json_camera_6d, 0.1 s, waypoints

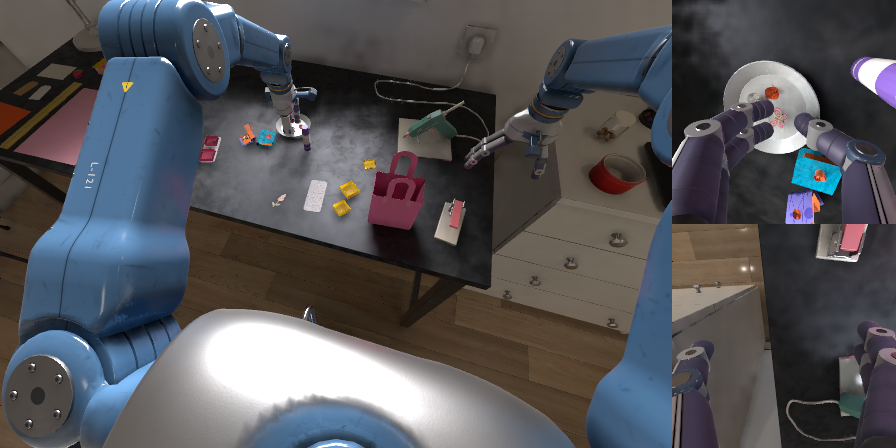R 384 -132 642, 0 49 87, -96 -25 14, 126, tips 0 -75 146, 12 74 147, -12 74 147. L -126 -287 801, 3 28 96, -6 96 -28, 18, tips 0 18 145, 12 -17 147, -12 -17 147. Camera 1343, -1 -49 -87
{"right": {"position": [0.384, -0.132, 0.642], "rotation": [-0.285, 0.836, -0.469, -0.959, -0.246, 0.143], "gripper": 0.126, "thumb": [0.000, -0.075, 0.146], "index": [0.012, 0.074, 0.147], "middle": [-0.012, 0.074, 0.147]}, "left": {"position": [-0.126, -0.287, 0.801], "rotation": [0.998, 0.049, -0.048, -0.060, 0.958, -0.279], "gripper": 0.018, "thumb": [0.000, 0.018, 0.145], "index": [0.012, -0.017, 0.147], "middle": [-0.012, -0.017, 0.147]}}

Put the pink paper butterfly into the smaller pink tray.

{"right": {"position": [0.385, -0.133, 0.642], "rotation": [-0.285, 0.837, -0.467, -0.959, -0.246, 0.143], "gripper": 0.126, "thumb": [0.000, -0.075, 0.146], "index": [0.012, 0.074, 0.147], "middle": [-0.012, 0.074, 0.147]}, "left": {"position": [-0.129, -0.297, 0.797], "rotation": [0.982, 0.164, -0.096, -0.186, 0.932, -0.312], "gripper": 0.017, "thumb": [0.000, 0.018, 0.146], "index": [0.012, -0.017, 0.147], "middle": [-0.012, -0.017, 0.147]}}
